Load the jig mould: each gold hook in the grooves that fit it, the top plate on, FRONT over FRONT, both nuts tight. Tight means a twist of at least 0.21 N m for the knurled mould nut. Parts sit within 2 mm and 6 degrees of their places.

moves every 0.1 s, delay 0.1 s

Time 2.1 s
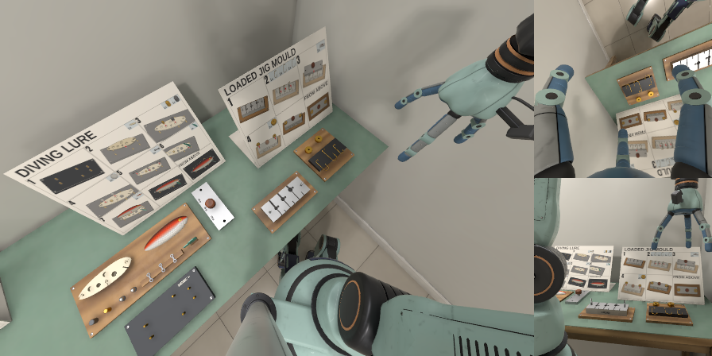C569 R585577310500600501402500521142t500418647i571541647m429541647e551496232

hold
B500500503
B499499510
B498498520
B498497531
B497496541
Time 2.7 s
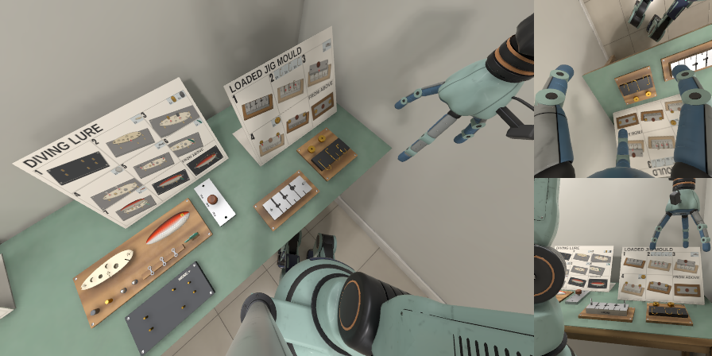C569 R585577310500600501402500521142t500418647i571541647m429541647e551496232

B496496550
B496495558
B496494564
B495494570
B495493574
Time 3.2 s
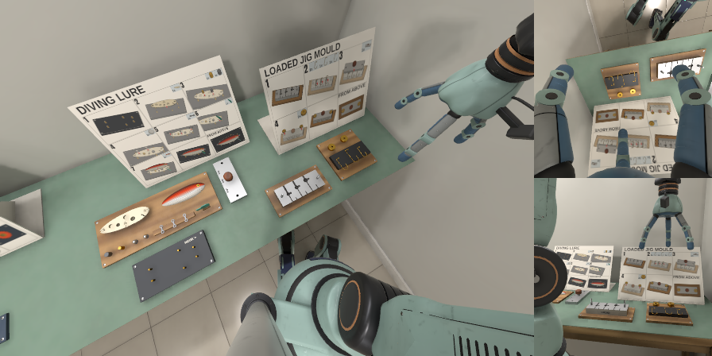C569 R585577310500600501402500521142t500418647i571541647m429541647e551496232

B495493578
B495493579
B494493580
B494493578
B495493576
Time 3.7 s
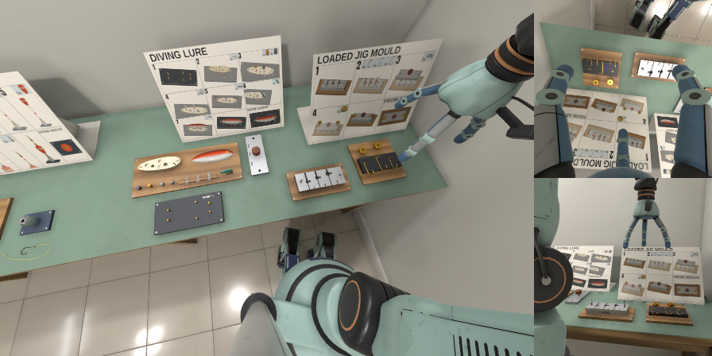C569 R585577310500600501402500521142t500418647i571541647m429541647e551496233

B495493573
B495494568
B496495562
B496495554
B497496545
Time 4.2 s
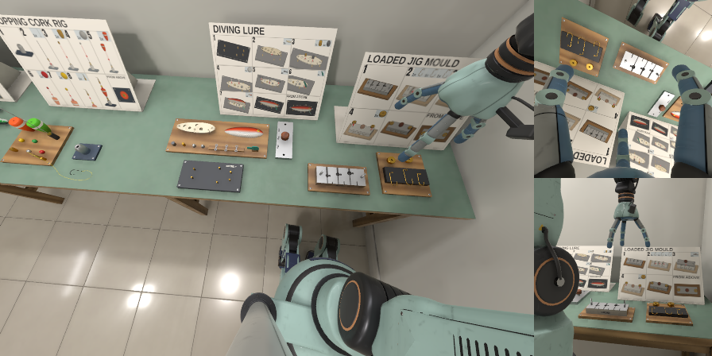C569 R585577310500600501402500521142t500418647i571541647m429541647e551496233

B497497537
B498498527
B499498517
hold
hold
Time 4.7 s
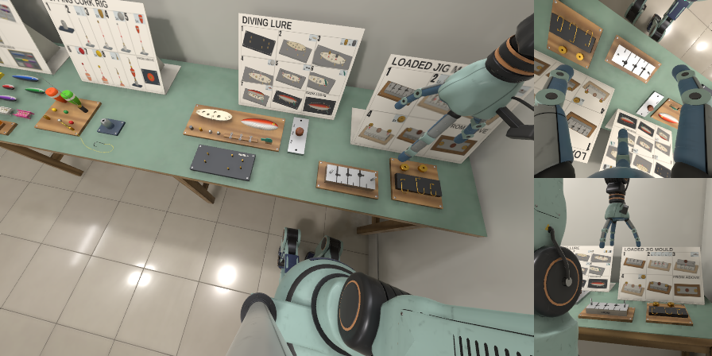C569 R585577310500600501402500521142t500418647i571541647m429541647e551496232

hold
hold
hold
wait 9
R506506499t500505500i495497500m505497500
R513512498t500512500i490494500m510494500
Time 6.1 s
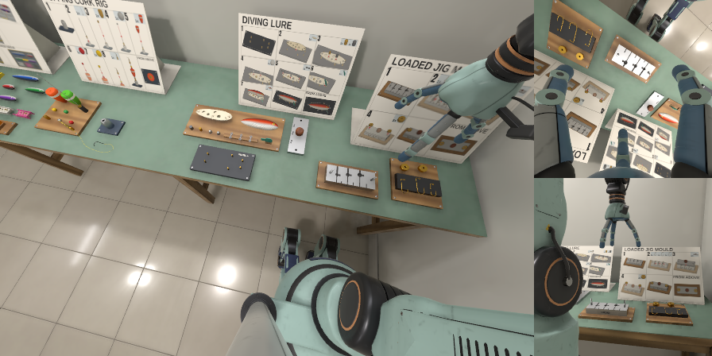C569 R586577310500600501402500521142t500418647i571541647m429541647e551496233

R521518497i490494500m510494500
R526524495t500509499i491495499m509495499
R531528495t500506500i491495500m509495500
R534531494t500506500i490495500m510495500
R536533494t500506500i490494500m510494500
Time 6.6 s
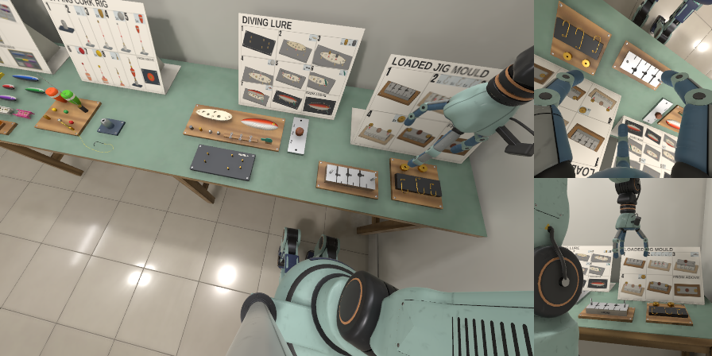C569 R597587309500600501402499521116t500433647i557533647m443533647e554497238

R535533494t500507500i490494500m510494500
R534533494t500508500i490494500m510494500
R533535494t500508500i490494499m510494499
R532536495t500508500i490494495m510494495
R530538496t500508500i490494491m510494491
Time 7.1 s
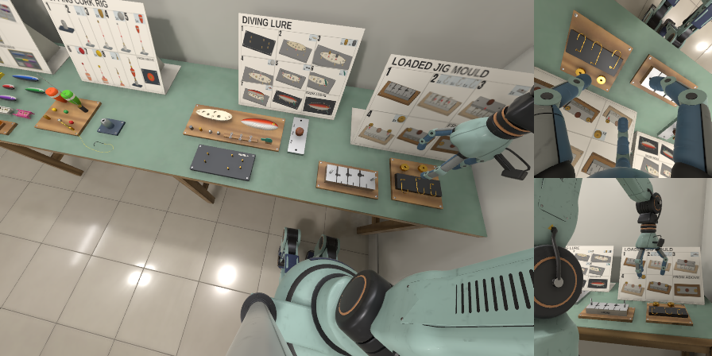C569 R618608305499600501402499521083t500445647i540523646m460523646e567502252

R528540496t500509500i488493487m512493487
R525541496t500511495i490494490m510494490
R518537497t500512492i490495495m510495495
R512533498t500512489i491495499m509495499
R506526499t500513490i489494499m511494499
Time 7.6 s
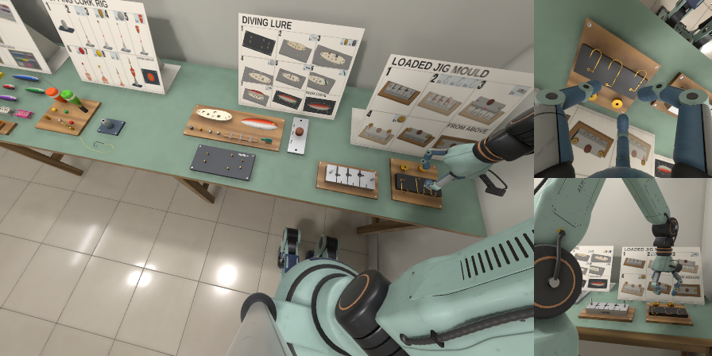C569 R630627303500600500402500521050t500459642i525514633m475514633e578509260

R503519499500500500500t500510494i495497500m505497500
R501512499t500507497i495497499m505497499
R501508500t500505499
R500504500t500504500
R500502500t500504500i499499500m501499500
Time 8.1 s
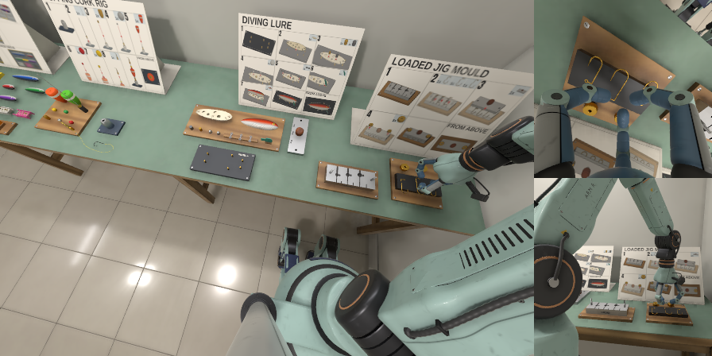C569 R633637303500600500402500521024t500475633i515509632m485509632e584513265

Rt500507500
hold
Rt500503500
Rt500502498i495497497m505497497
Rt500500499i499500500m501500500
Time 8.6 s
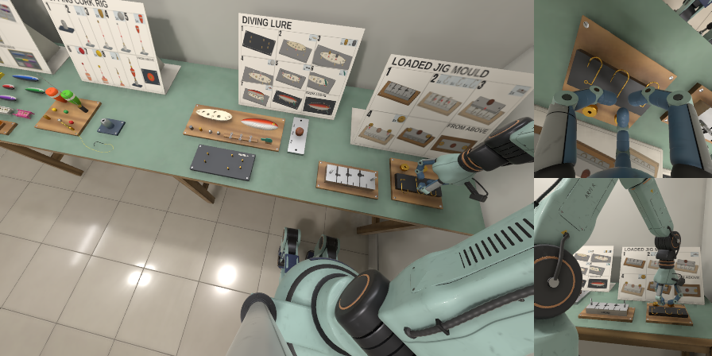C569 R633637303500600500402500521018t500482633i515508632m485508632e584513265

Rt500503499i496498498m504498498
R500502500t500501501i502501501m498501501
R500510500499499500500i502501501m498501501
R500518499499498500500
R501516499
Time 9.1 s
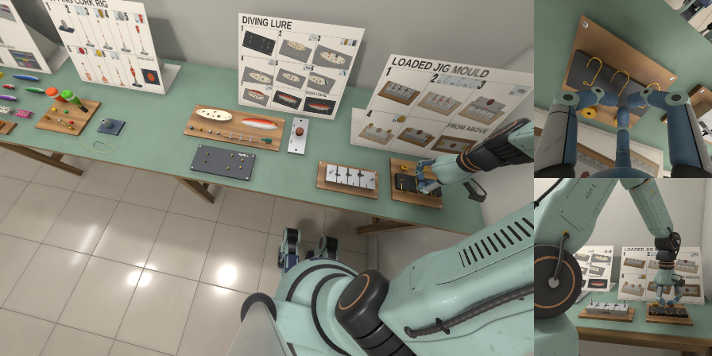C569 R633639303500600500402500520015t500484632i513507631m487507631e585514266

R500510499
R500505500
R500504500
hold
hold
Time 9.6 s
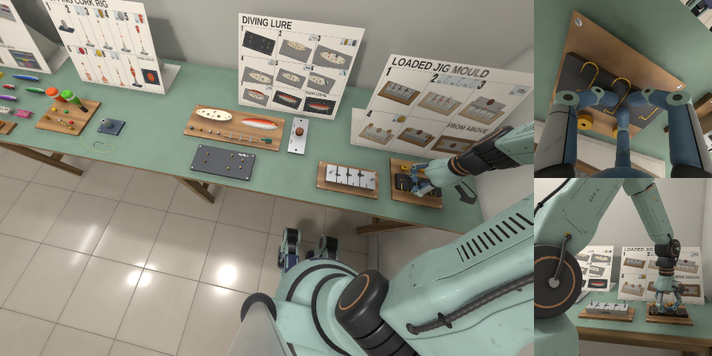C569 R633645302500600500402500519016t500484632i514508632m486508632e587517268

Rt500505500i496498500m504498500
hold
hold
Rt500504500i496498500m504498500
Rt500504500i496498500m504498500
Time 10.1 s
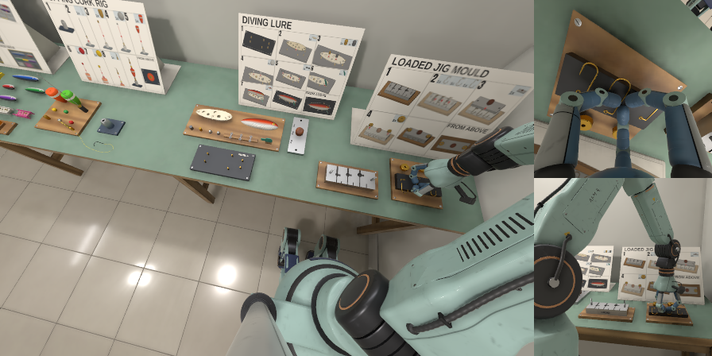C569 R633645302500600500402500519007t500489632i510506632m490506632e587517268

Rt500504500i496498500m504498500
Rt500504500i496497500m504498500
Rt500499500i496497500m499500500
Rt500501499i498498498m502498498
Rt500503497i496498496m504497496
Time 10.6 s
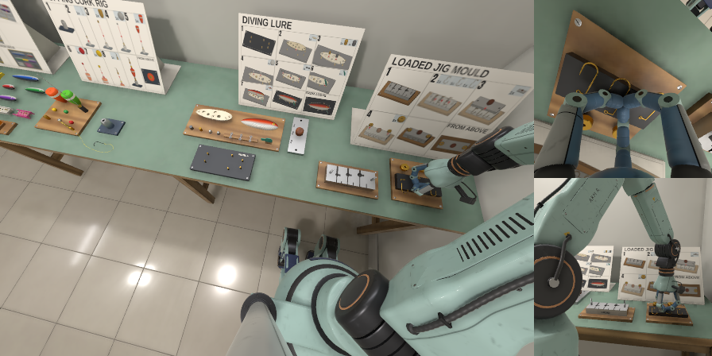C569 R633645302500600500402500519000t500492633i506504633m492504633e587517268

Rt500505497i496498496m506497496
Rt500504498
hold
hold
R500497500
R500492500
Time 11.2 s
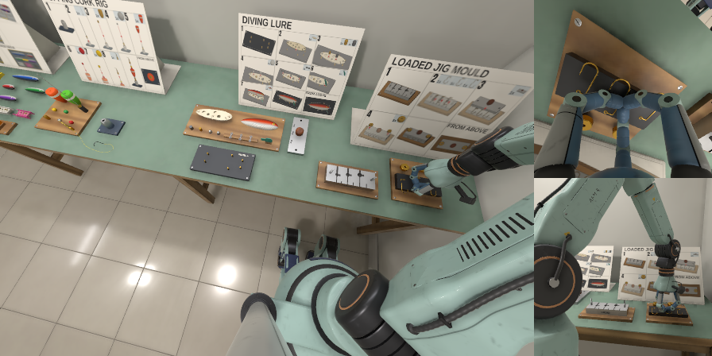C569 R633645302500600500402500519000t500492632i506504632m493504632e587516267

R499487500
R497482501
R489478501
R479476501
R466479501
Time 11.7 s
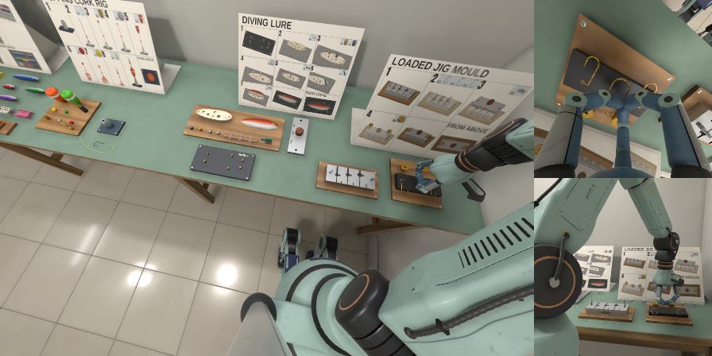C569 R629635303500600500402500519000t500492632i506504633m493504632e580511263

R454484501
R448490502
R447494502
R446497502500501500500
R447500502
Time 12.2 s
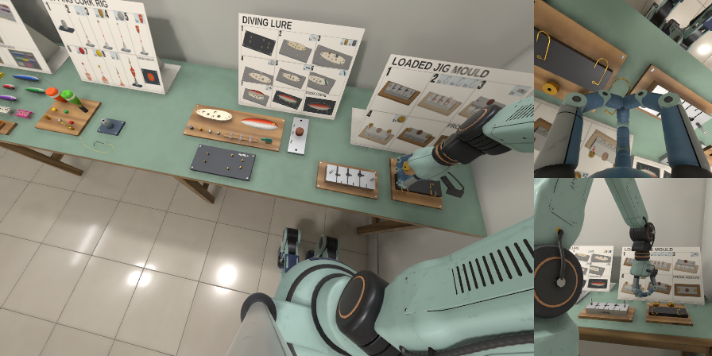C569 R606629303501600500402501519000t500492632i506504633m493504632e567504257

R454502502
R463503502
R474505501
R483508501
R490508501500501501500
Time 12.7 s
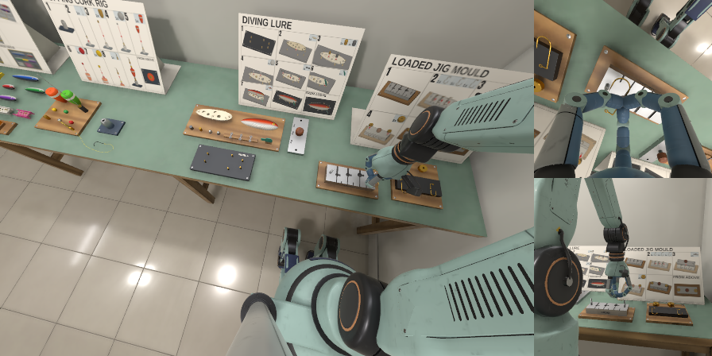C569 R584630304501600500402501520000t500492632i506504633m493504632e560501253

R496506500
R499504500
hold
hold
hold
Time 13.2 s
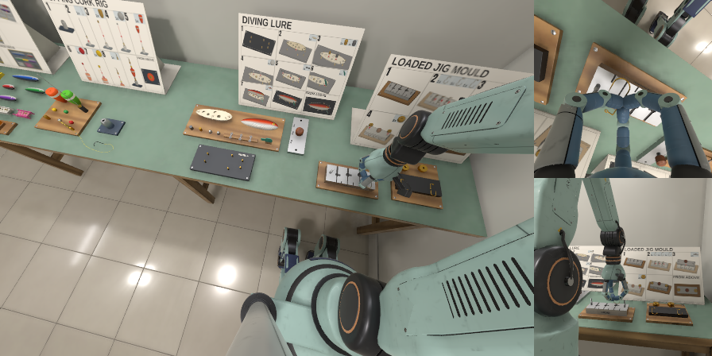C569 R581633304500600500402500521000t500492632i506504633m493504632e560502255

hold
R499508500500501500500
R498516499500502500500
R499517499
R500514500
R500510500
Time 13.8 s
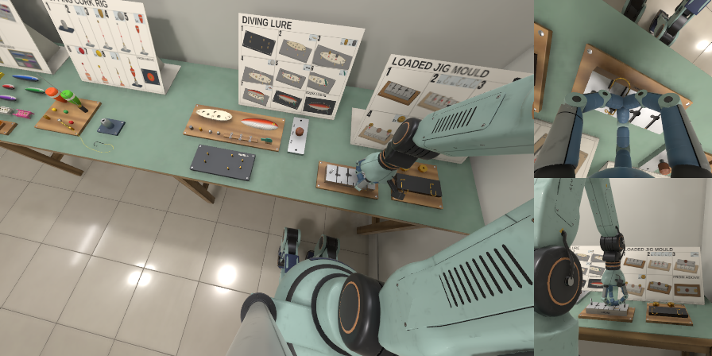C569 R581639304500600500403500522000t500492632i506504633m493504632e562504258

R500506500
hold
R500501500
hold
hold
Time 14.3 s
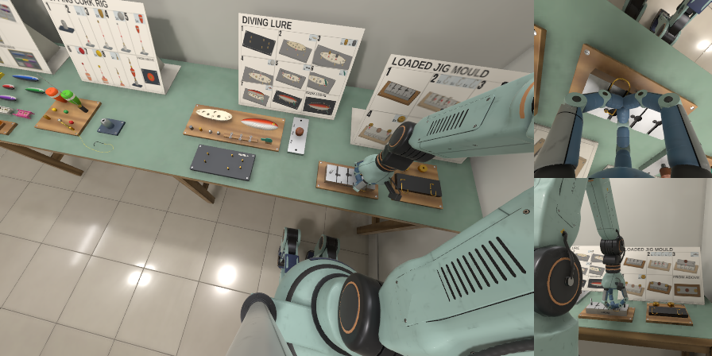C569 R581641304500600500403500523000t500492632i506504633m493504632e563505261

hold
R500501499m505497497
Rt500501499i499499498m503498498
Rt500496500i504502499m497501499
Rt500492500i507504500m494503500
Rt500492501
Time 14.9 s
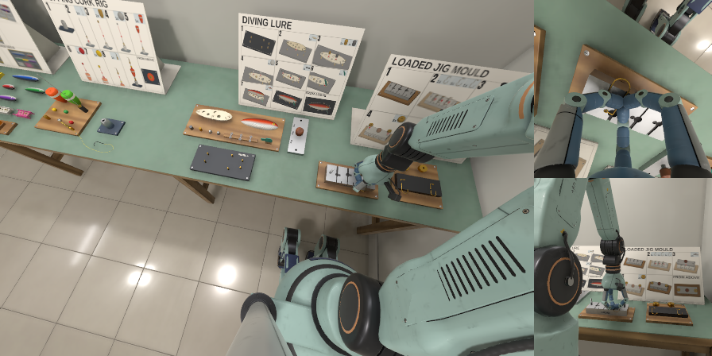C569 R581641304500600500403500523001t500492632i507504632m493504632e563505261

Rm495503501
Rt500498500
Rm499501500
Ri501500500
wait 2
R500497500
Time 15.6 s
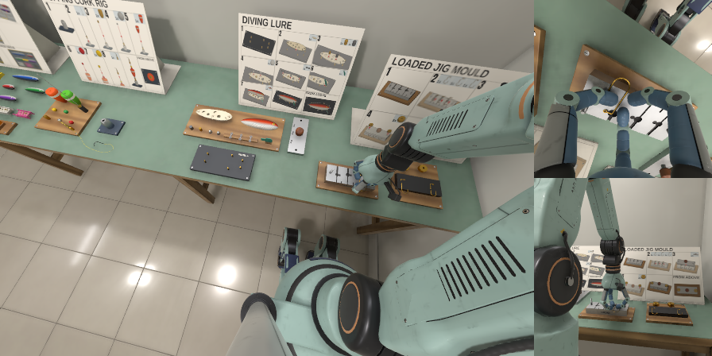C569 R581641304500600500403500523016t500484632i514508633m486508632e563505261

R500493500
R500487500
R500483501
R500482500
R500484501t500494500i505503500m495503500
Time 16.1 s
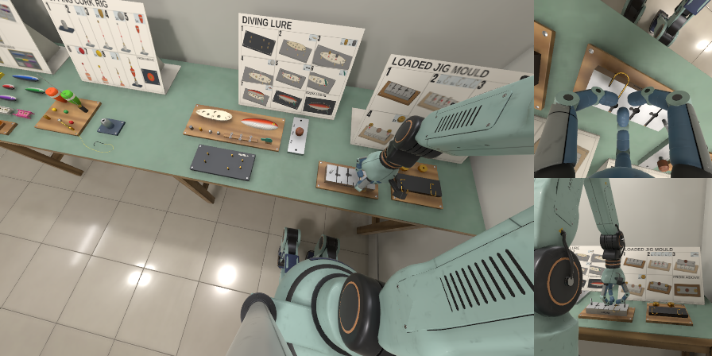C569 R581635304500600500403500522016t500484632i514508633m486508632e561503257

R502489505t500493500i506504500m494503500
R503494509
R504498511500499500500
R504500512
R504502511500499500500
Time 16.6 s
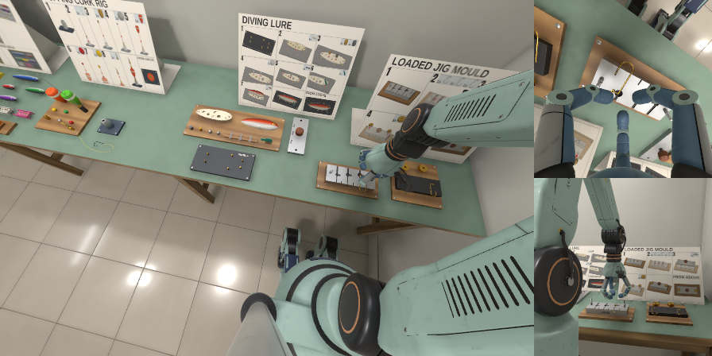C569 R582631308500600500402500522029t500477632i520512633m481511633e560502255

R504505511
R503511506
R501517502
R500519500
R500517500
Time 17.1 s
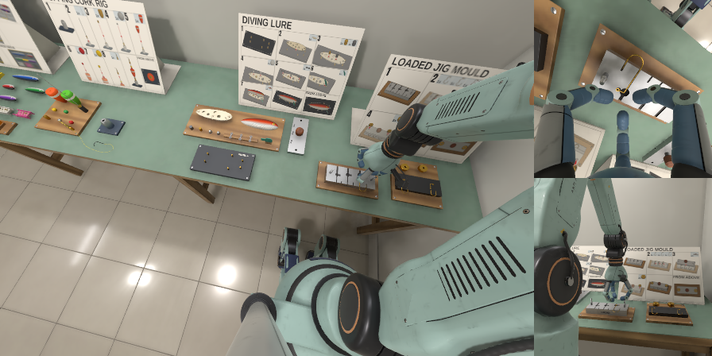C569 R583637311500600500402500521030t500477632i520512633m480511633e563505261

R500512500
R499507500
R498503500
R498501500
R498500501
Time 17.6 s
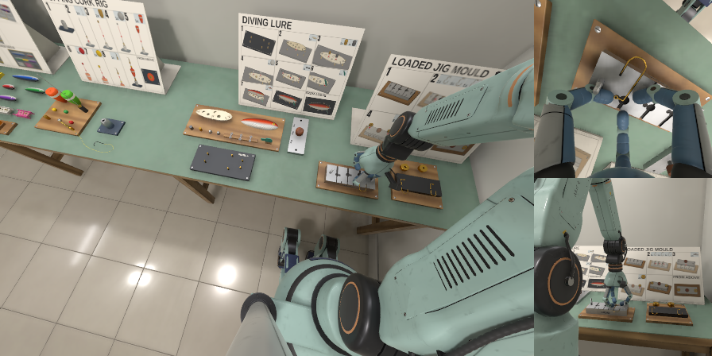C569 R583642312500600500402500521030t500477632i520512633m480511633e564508265

R497500501
hold
R499500500
hold
hold
R500496500
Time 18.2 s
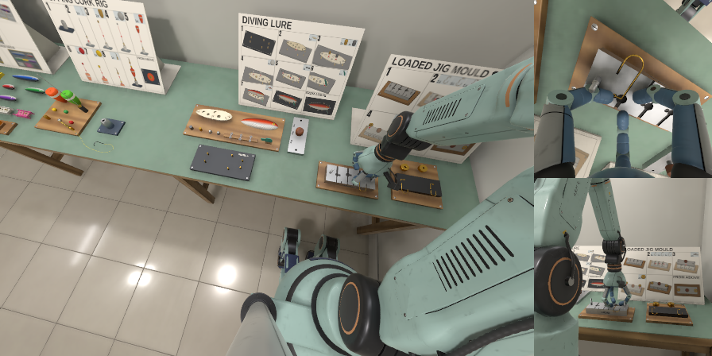C569 R582642312500600500402500521030t500477632i520512633m480511633e564508265

R500492500
R500486500
R500483500
R500482500
R500484499t500505500i496498500m504498500
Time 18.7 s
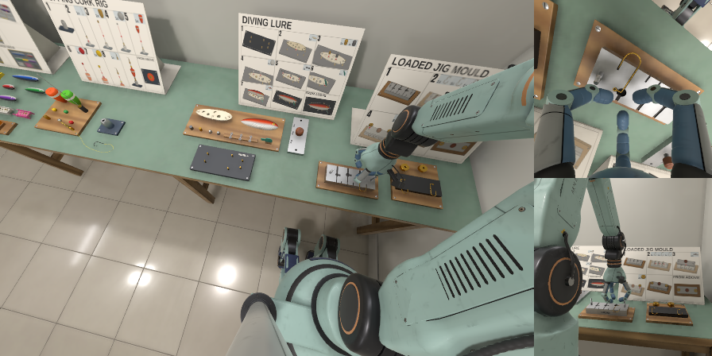C569 R582636312500600500402500521030t500477632i520512633m480511633e562505261

R499489496t500503499i497498498m503499498
R498494491t500504500i497498500m503498500
R498497489t500501499i498499499m502499499
R498500488t500501501i499499501m501499501
R498502488t500501499i498499499m502499499
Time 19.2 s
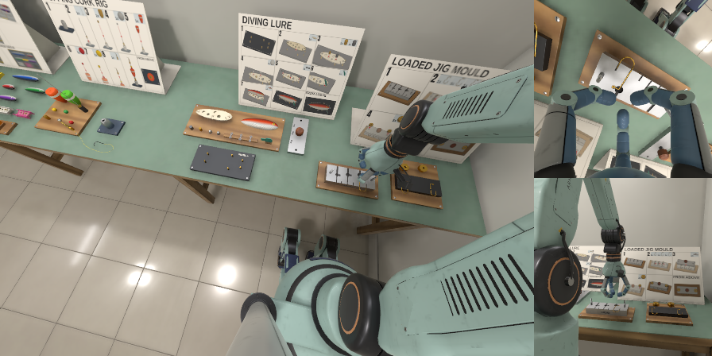C569 R581631309500600500402500521022t500481632i517510632m484509632e560502255

R499505489t500499501i501500501m499500501
R499511494t500500501i500500501m500500501
R500518498t500500501
R500519500
R500517500
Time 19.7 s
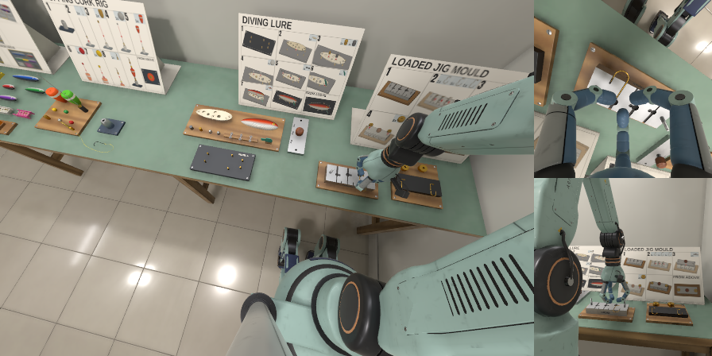C569 R581637304500600500402500521021t500481633i516509633m484509633e561504258

R500512500
R500507500
R500503500
hold
hold
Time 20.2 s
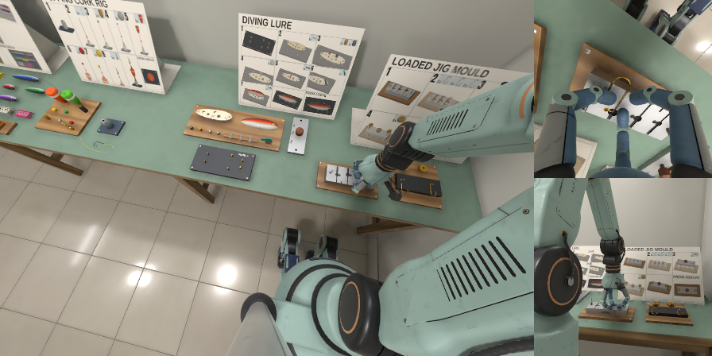C569 R581641304500600500402500521021t500481633i516509633m484509633e563505261

R500496500i499499499m501500499
R500490500t500503499i496498498m504498498
R500483500t500501500i499500500m501500500
R502478500t500502499i497498499m503498499
R512475499t500501500i500500501m499500501
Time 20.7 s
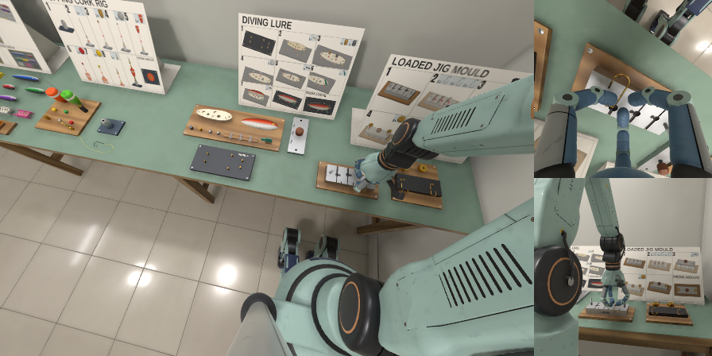C569 R581637304500600500402500521017t500483632i514508632m486508632e561504258

R525476499
R538485498
R546495498
R551502498
R550506498
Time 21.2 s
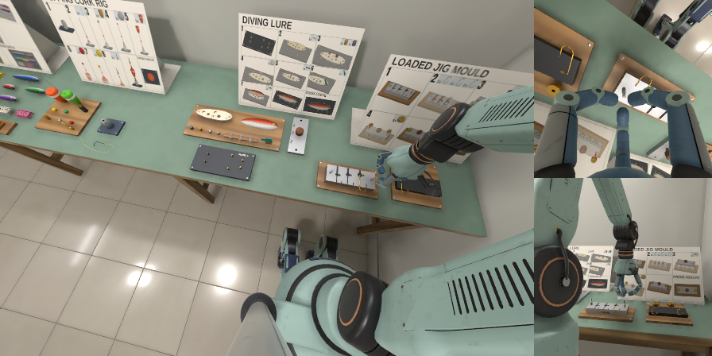C569 R599628303500600500402500521016t500484632i514508633m486508633e565503255

R543511498500499500500
R534515498
R524517499500500499500
R515517499
R507514499
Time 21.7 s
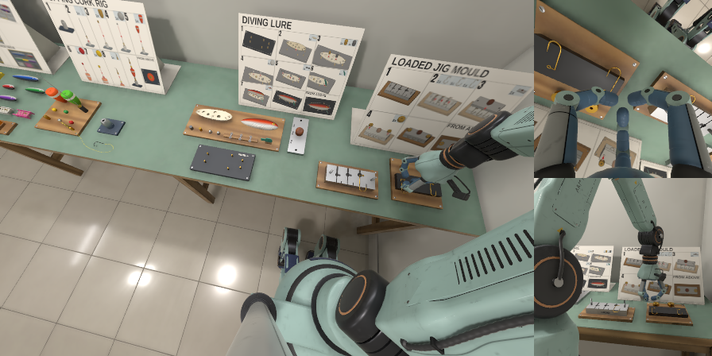C569 R617634302499600500402499520016t500484632i514508633m486508633e574508261

R503510500
R501506500
R500504500
hold
R500501500
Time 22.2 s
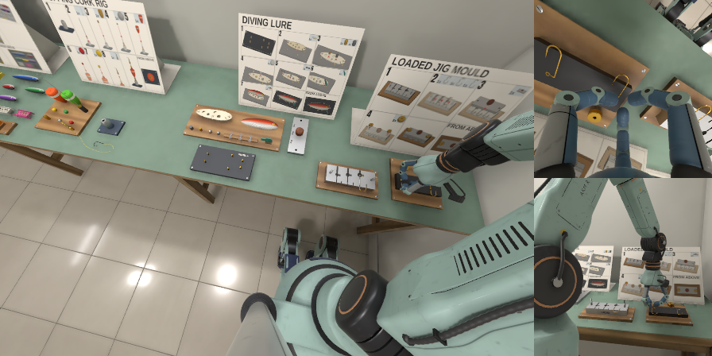C569 R619639302500600500402500520016t500484632i514508633m486508633e577510264

hold
hold
R500507500
R500513500
R500512500
R500508500500499500500
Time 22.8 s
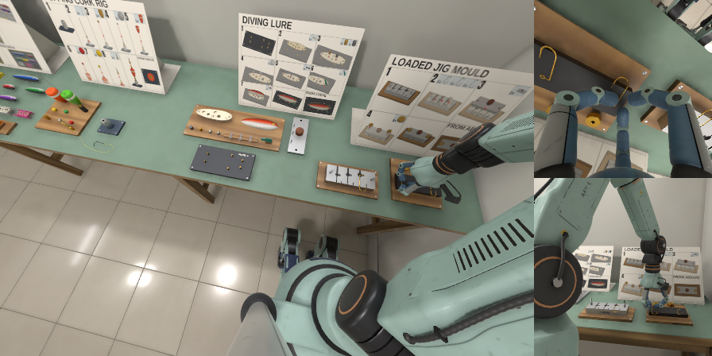C569 R619642302500600500402500521016t500484632i514508633m486508633e579512266

R499506500
R499504500
R500502500
hold
Rt500505500i496497500m504498500
hold
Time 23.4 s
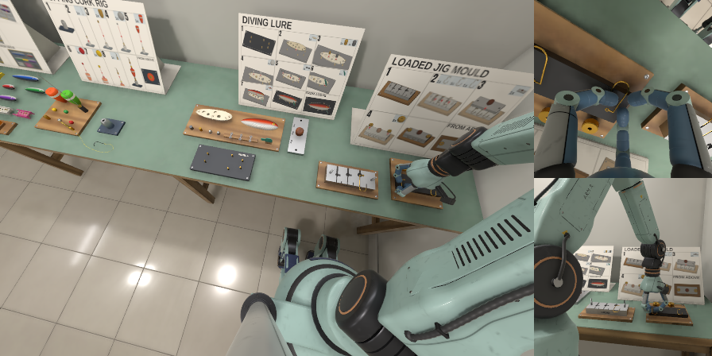C569 R619645302500600500402500520016t500484632i514508633m486508633e580513267

Ri496497500m504498500
Rt500504500i495498500m504498500
Rt500504500i495498500m504498500
Rt500504500i496498500m504498500
Rt500500501i496498500m504498500
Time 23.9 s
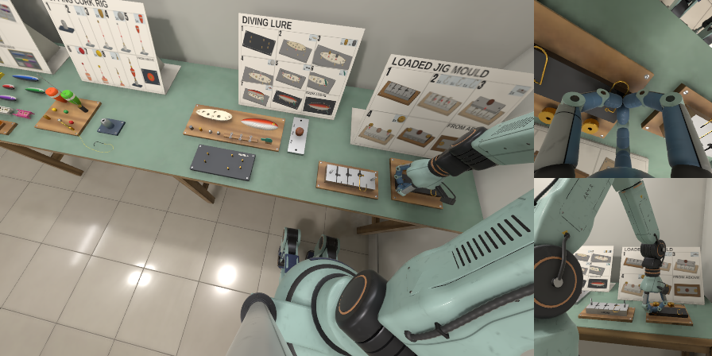C569 R619645302500600500402500520003t500491632i507504633m491505632e580513267

Rt500499500i497498500m504498500
Rt500502499i497498498m502499498
Rt500505497i495497496m505497496
hold
hold
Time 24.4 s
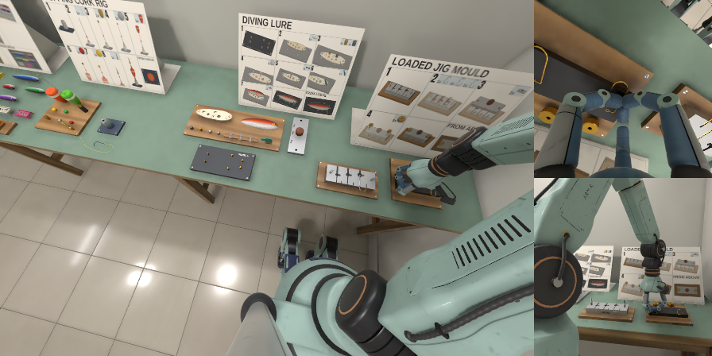C569 R619645302500600500402500520000t500492633i506503633m493504633e580513267

R500497500
R500493500
R499488500
R497483500
R491479501
